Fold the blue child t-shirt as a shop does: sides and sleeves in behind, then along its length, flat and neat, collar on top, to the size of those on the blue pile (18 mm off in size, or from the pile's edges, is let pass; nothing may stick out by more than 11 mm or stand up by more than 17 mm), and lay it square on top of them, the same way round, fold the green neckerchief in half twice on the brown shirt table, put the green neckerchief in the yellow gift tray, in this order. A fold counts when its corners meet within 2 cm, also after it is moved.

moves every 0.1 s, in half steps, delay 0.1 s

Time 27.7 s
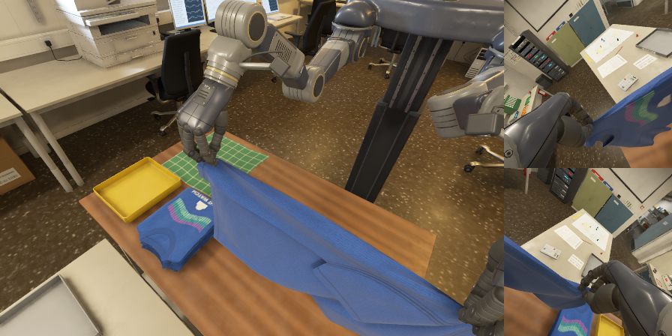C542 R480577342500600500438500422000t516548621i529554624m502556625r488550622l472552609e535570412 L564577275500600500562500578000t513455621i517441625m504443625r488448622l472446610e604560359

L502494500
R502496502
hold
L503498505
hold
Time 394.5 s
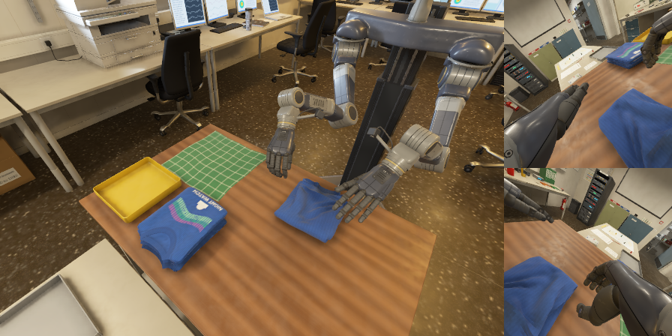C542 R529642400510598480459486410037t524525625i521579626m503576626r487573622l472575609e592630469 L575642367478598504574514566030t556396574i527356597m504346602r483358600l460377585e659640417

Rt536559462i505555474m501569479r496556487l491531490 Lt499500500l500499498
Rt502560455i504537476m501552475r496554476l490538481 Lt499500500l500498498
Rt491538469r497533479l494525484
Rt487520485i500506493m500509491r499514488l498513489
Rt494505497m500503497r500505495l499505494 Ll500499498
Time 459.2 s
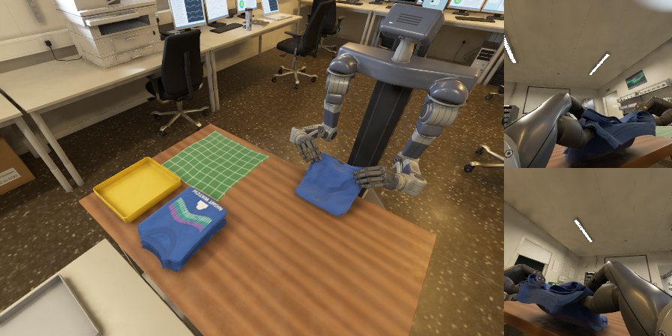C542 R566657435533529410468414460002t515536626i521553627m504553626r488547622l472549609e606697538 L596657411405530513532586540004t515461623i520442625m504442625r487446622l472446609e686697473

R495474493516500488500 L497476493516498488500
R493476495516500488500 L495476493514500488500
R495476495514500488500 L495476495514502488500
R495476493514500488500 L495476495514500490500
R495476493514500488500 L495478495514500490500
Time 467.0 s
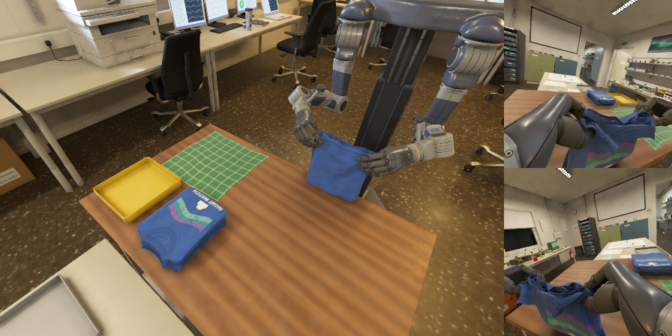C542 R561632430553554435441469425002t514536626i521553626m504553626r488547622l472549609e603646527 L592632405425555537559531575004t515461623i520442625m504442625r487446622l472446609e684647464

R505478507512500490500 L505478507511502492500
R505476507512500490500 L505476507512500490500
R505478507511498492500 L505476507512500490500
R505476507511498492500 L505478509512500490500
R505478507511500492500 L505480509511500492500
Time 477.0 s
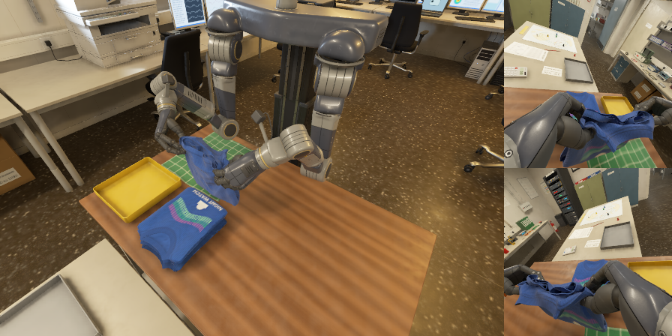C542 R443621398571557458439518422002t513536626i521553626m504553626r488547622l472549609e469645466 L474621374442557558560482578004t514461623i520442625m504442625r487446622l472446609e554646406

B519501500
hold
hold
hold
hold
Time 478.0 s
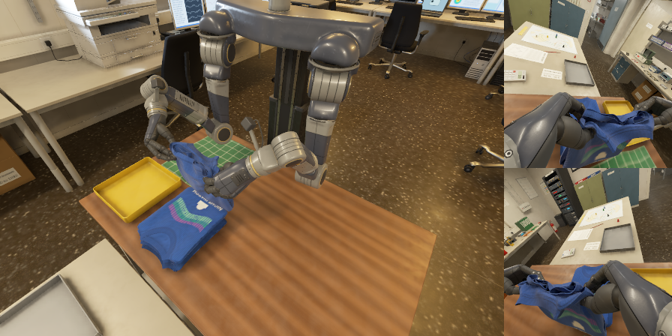C542 R441621395571557458439518422002t513536626i521553626m504553626r488547622l472549609e466645463 L472621371442557558561483578004t514461623i520442625m504442625r487446622l472446609e551646402

hold
hold
hold
R498498502 L498500502
R496498501500500498500 L496498501502498500500
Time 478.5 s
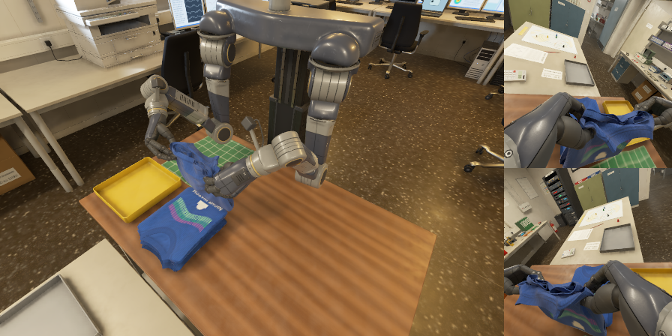C542 R440621395571557458439518422002t513536626i521553626m504553626r488547622l472549609e466645462 L472621371442557558560483578004t514461623i520442625m504442625r487446622l472446609e551646402

R494498501502500498500 L494498501502498498500
R494500501504500499500 L494500501503500496500
R494500501505500497500 L494500501505502497500
R494500499 L492498499
R494500497503498496500 L492500497503500496500
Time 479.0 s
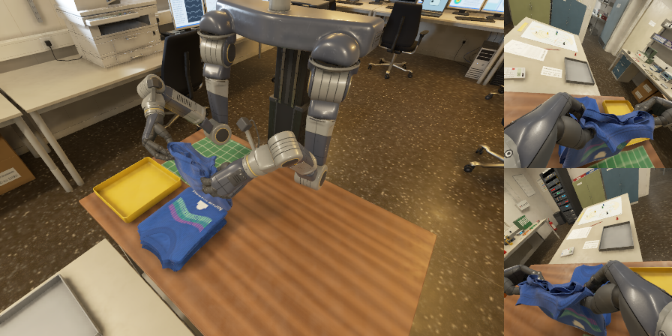C542 R438621395572556459440521423002t513536626i521553626m504553626r488547622l472549609e465644459 L470621371443556560560479577004t514461623i520442625m504442625r487446622l472446609e550645399

R495500495505498497500 L495500495505500497500
R493500493507500497500 L495502493507500497500
R491504491507500495500 L493504491507498495500
R492506489507500493500 L492506489507498493500
R490508488509500493500 L490508486509500493500
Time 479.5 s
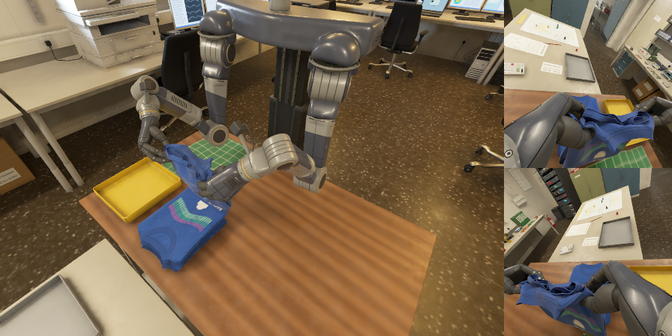C542 R436622392575555463442528424002t513536626i521553626m504553626r488547622l472549609e462642455 L467622368445555563558472576004t514461623i520442625m504442625r487446622l472446609e548644395

R488508486509500493500 L490508486509500493500
R488510486509500491500 L488510486509500491500
R488512486511500492500 L488512486509500491500
R488512486511500494500 L488512486509500491500
R488512486509500493500 L488510486509500491500
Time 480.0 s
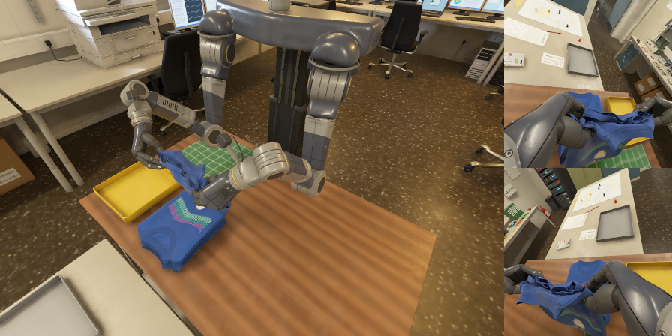C542 R433625388579553468444540427002t513536626i521553626m504553626r488547622l472549609e458640449 L464625364449553568556460573004t514461623i520442625m504442625r487446622l472446609e546642389

R488512486509500491500 L488512486509500491500
R488512486509502493500 L490512486509498493500
R490512486509500493500 L490512488509498493500
R492512489509500493500 L490512488509500493500
R492512489509500493500 L492512489509500493500
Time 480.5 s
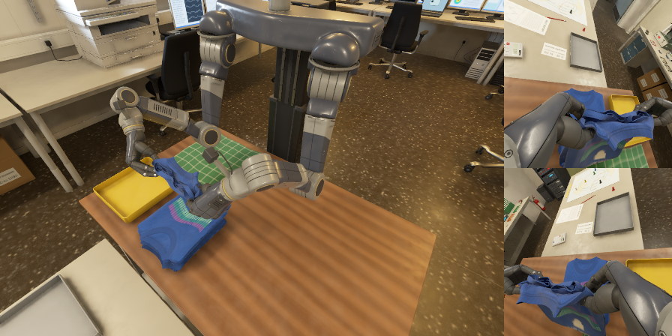C542 R430629384582550473447550431002t513536626i521553626m504553626r488547622l472549609e456638446 L461629360452550573553450569004t514461623i520442625m504442625r487446622l472446609e543640384

R490512488509500493500 L492512487507500493500
R490514488509500493500 L492514487507500493500
R492516489507500493500 L492516489509500493500
R492516487507500495500 L492516489509500493500
R492516487509500495500 L492516489507500493500
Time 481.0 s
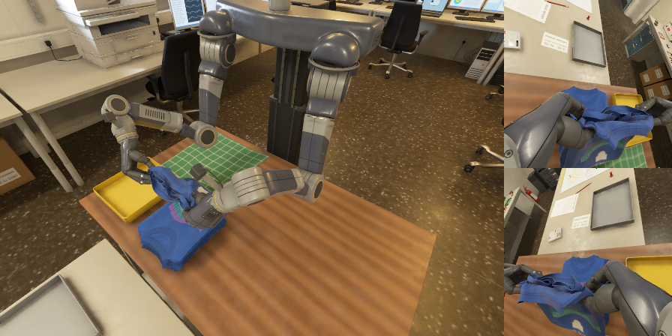C542 R427633380586546477451559435002t513536626i521553626m504553626r488547622l472549609e453635443 L459633356456546577549441564004t514461623i520442625m504442625r487446622l472446609e541638380

R492516489509500493500 L492514489507498493500
R494516489509500493500 L494516489507498493500
R494516489507502495500 L494516489507500495500
R494514489507502495500 L494516489507500495500
R493514491507500493500 L494516489507500495500
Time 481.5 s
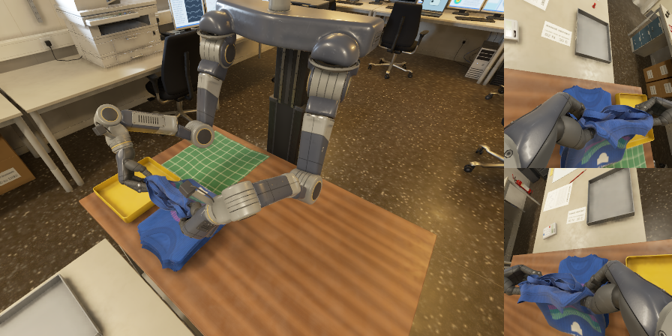C542 R425637377588543480454566441002t513536626i521553626m504553626r488547622l472549609e450633440 L456638353458543580545434560004t514461623i520442625m504442625r487446622l472446609e539636377

R493516491507500495500 L493514491507500495500
R493516491507500495500 L495514491507500493500
R495516491507500495500 L495516491507500493500
R495518491509500493500 L493518491507500495500
R495518491509500493500 L493518491509500495500
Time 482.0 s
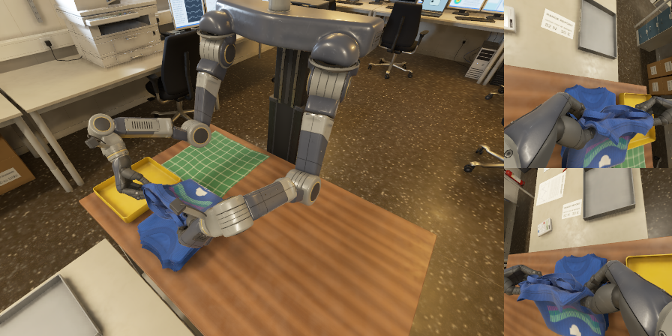C542 R423642374590539484458573446002t513536626i521553626m504553626r488547622l472549609e448631438 L454642350460540583542427555004t514461623i520442625m504442625r487446622l472446609e537633374

R493518491507500495500 L495518491509498493500
R493520491507500495500 L496518489507498493500
R495518491507500495500 L495518491505500495500
R497516491507500495500 L495516493505500495500
R497514493505500497500 L497514493505500495500
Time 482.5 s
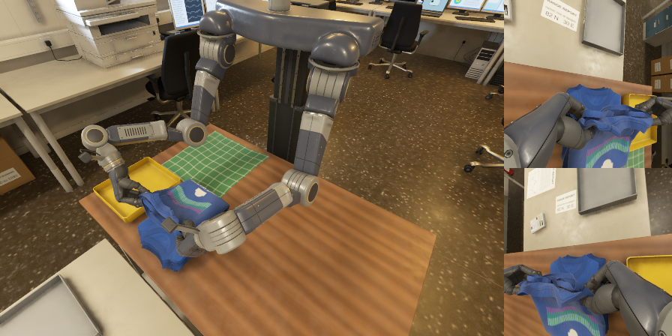C542 R422647371593535486463579451002t513536626i521553626m504553626r488547622l472549609e445628436 L453647347462536585537421549004t514461623i520442625m504442625r487446622l472446609e535631371

R497512495505500497500 L499512494505500497500
R498508498 L498508498504500499500
R500504498502500498500 L498504498
hold
hold
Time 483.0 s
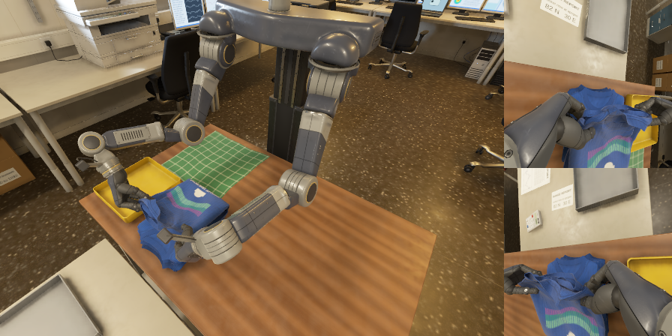C542 R421650370593534487464581453002t513536626i521553626m504553626r488547622l472549609e444627435 L452650346463534586536419547004t514461623i520442625m504442625r487446622l472446609e534630370

hold
hold
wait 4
R500500500502500498500 L502500500502500498500
R500504498 L500504498503500496500
R499508496505500497500 L499508496505500497500
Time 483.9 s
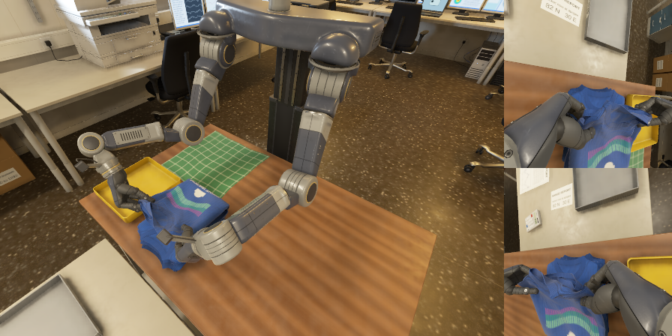C542 R421650369593533488465582454002t513536626i521553626m504553626r488547622l472549609e443626435 L452650345463533587535418546004t514461623i520442625m504442625r487446622l472446609e533629370

R497510495507500495500 L497510495507500495500
R497512493507500493500 L497512493507500493500
R497514491507500493500 L497512491507500493500
R497512493509500495500 L499512494507500495500
R499510494507500495500 L499510494507498495500
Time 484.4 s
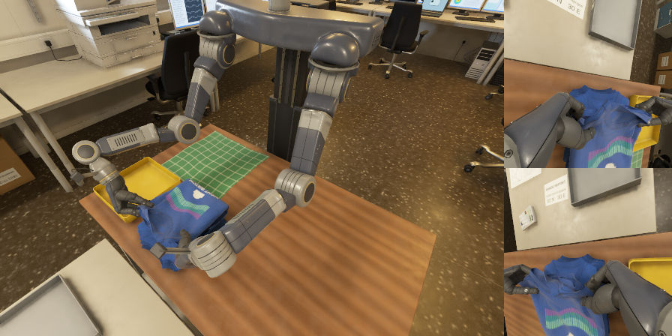C542 R420653367595529490470586460002t512536626i521553626m504553626r488547622l472549609e439623433 L451653343465529589531414540004t514461623i520442625m504442625r487446622l472446609e530626367

R501510496505500497500 L499510496505498495500
R499508496505500497500 L498510498505500497500
R499508496507500497500 L498512498505500497500m500503499r500501500
R499510496507500497500 L499514496507500495500
R499510496505500497500 L501516496507500495500t502484495i500510497r500501500
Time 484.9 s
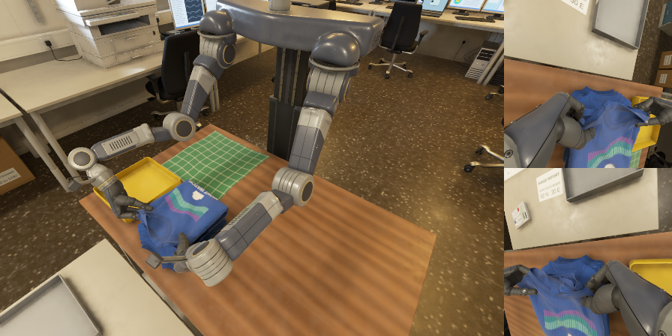C542 R419656366596526492473589464002t512536626i521553626m504553626r488547622l472549609e436619431 L451655342465526590527411537003t515462624i520443625m504445625r487447622l472446609e528622364

R499510496505500497500t504522493i499488496m500493497 L502518498505500495500l500501500
R500508498505500497500t504524492i499487495m500493497 L502516500505500495500t502483494m500502499r500501500
R502508498t505525491 L500516500t502482494i500510497r500502500l500502500
R502506498502500498500t505526491 L500514502504500499500
R502504498 L501512504504500499500i499511496m500502498
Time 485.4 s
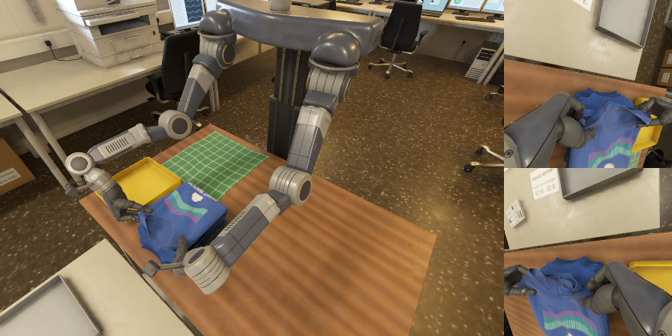C542 R419658365597524492474591467002t512534626i521551626m504552626r488547622l472549609e434616430 L450657340466525591525409534003t515463624i521444626m504446625r487449622l472447609e526620363

R502502498500500498500 Lt502481493m500503498r500501500
R502500500m501493496 Ll501501500
hold
hold
hold
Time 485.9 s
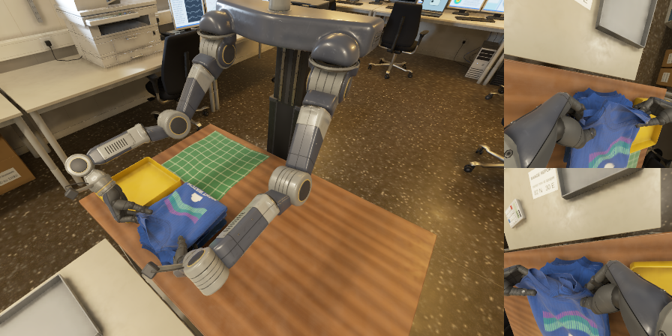C542 R419658365597524492475591468002t512535626i521551626m504552626r488547622l472549609e434616430 L450657340466524591525409534003t514463624i521444626m504446625r487449622l473448609e526620363

hold
hold
hold
hold
hold
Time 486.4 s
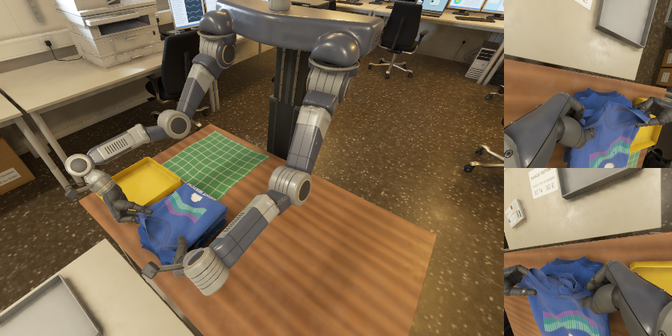C542 R419658365597524492475591468002t512535626i521551626m504552626r488547622l472549609e434616430 L450657341466524591525409534003t514463624i521444626m504446625r487449622l473449609e526620363

hold
hold
hold
R502498502 L504506503
R502496502498500500500 L504502503
R502496502498500502500t504524492i499490496m500493497 L503500505500500500500
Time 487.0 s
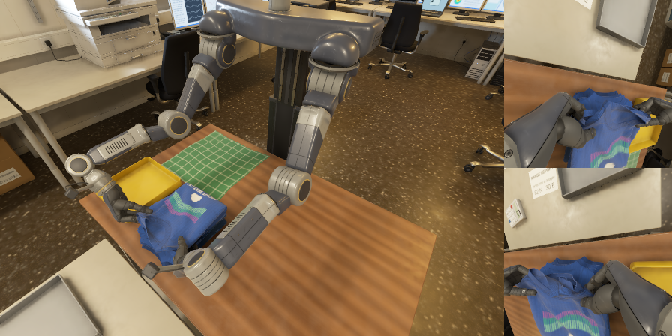C542 R419658365597524492475591467002t512535626i521551626m504552626r488547622l472549609e434616430 L450657340466524591525409533003t514463624i521444626m504446625r487449622l473449609e526620363

R502494502498500502500t504521494i500491497m500494497 L501498504498500502500
R504494503t504517495i500495498m500496498r500502500l500502500 L504496503t502485495i500508497m500502498r500499499l500498500
R506496503498500500500t503510497i500500499m500500498r500505500l500505500 L504494503t501496499i500502499m500498500r500494499l499493500
R503494505t503501498i500509501m500507499r500508499l500509500 L503494505500500502500t501502500i500498500m500496500r500492499l500494500
R503496505500500502500t503506498i500504500m500502499r500506500l500505500 Lt501504500i500497500m500496500r501492500l500495499
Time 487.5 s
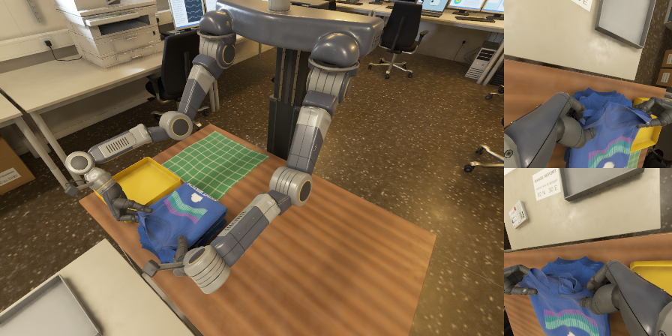C542 R419656365597524492474590466004t513534626i521552626m504553625r488552622l472554609e435618430 L450656341465525590526410535006t515464624i521442626m504442626r487444621l472443609e527621363

R505496505500500502500t503498498i500511498m500510500r500508499l500508500 L503496505t501506500i500494500m500494500r500493500l500494500
R505496505t502502498i500508497m500506500r500504500l500504500 L503496505i500496499m500495500r500496501l500494500
R503496505498500500500t502495498i500517496m501513500r500509500l500509500 L503496505498500502500t500505500i500495499m500493500r500493501l500492500
R503498505t500497500i500508500r500505501l500505500 L501496504m500493500r500493501
R503498505t499493501m500515502r500507500l501507500 L502496502t500503500i500497500m500492500r500491500l500495500
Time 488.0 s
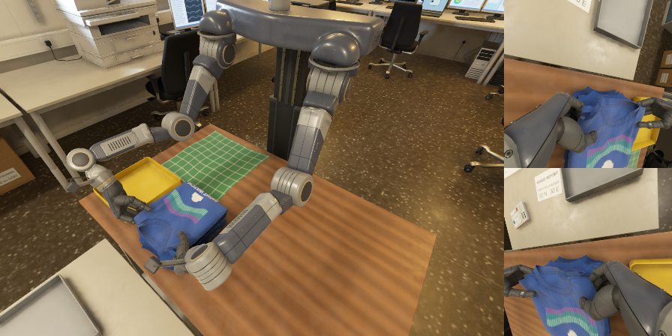C542 R419655366596526491473590465018t516532623i521569624m505561623r488563621l472565609e437619431 L451655341465526590526410536021t515471624i521435625m504435625r488436622l472434609e528622364

R502500502t499494501i500500501m500516502r500506500l501506500 L502498502t500504500i500497500m500492500r500490500l500495500
R500500502i500500501m500515502l500505500 L502498500m500493500r500491500
Rt500496500i500501500m500515502r500504500l500504500 L502500500500500502500t500503500i500497500m500494500r500492500l500497500
R497502504498500500500i500501500m499514502 L502500498m500495501r500493500
R497502504t500498500i500501500m499513502r500502500l500502500 L504500499t500502500r500493501l500498500
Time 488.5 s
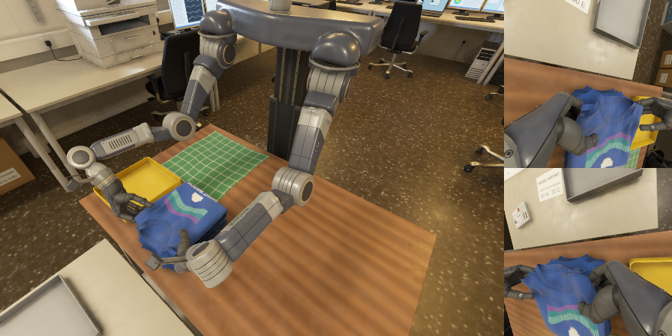C542 R419654366596526491473589464030t515525624i521569625m505571624r488570621l473572609e437619431 L451653341465526590527411536030t515475624i521431625m504429624r488429621l472429609e528623364

R497502506 L504500499l500499500
R495502505500500502500t500499500i500501500l500501500 L505500497498500502500i500499500l500499500
R491502507m498508501 L505498495t500501500
R489502506t500499500i500501500r500501500l500501500 L505498493t500501500r500501500l500499500
R487500508500500500500m498507501 L507498491m499498501r500504500
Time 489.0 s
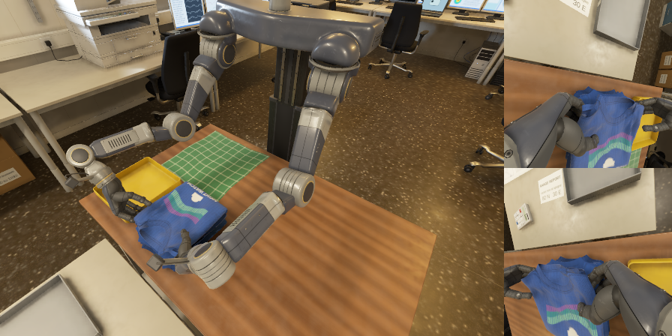C542 R418653366596527491472589463034t515524624i521570625m504574625r488571621l472573609e436619431 L453653340465527590528411537033t515477624i521429625m504427625r488424622l472427609e529623364

R487500508t500499500 L507498491t500501500i500499500l500499500
R485500508500500502500m499506501 L507496491498500502500r500503500
R485500508t500499500i500501500m500503501r500501500l500501500 L510496489t500501500
R485496508498500502500m501495500 L512496488498500502500m500502500
R487494508498500502500t500501500i500499500m501499499r500497500l500498500 L512494488t500501500l500499500
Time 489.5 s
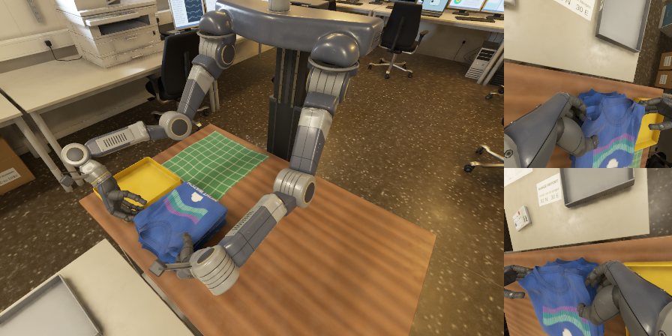C542 R413653368596527491471588462037t515523624i521571625m503578626r487572621l472574609e433618432 L455653336465528589528412538035t515478624i521428625m504426626r488428622l472426609e530622363

R489494508498500502500t501506499i500496499m501498498l500497500 L512494490498500502500r500499500
R488496510498500502500t500499500i500501500m500496499r500501500l500501500 L512496490498500502500i500499500m500500499
R488496510498500502500m500495500 L511498492498500502500
R488494510498500502500t500495501m500497501r500504500l500503500 L511496492498500502500t500501500l500499500
R490492511495500503500r500502500 L511494494495502503500
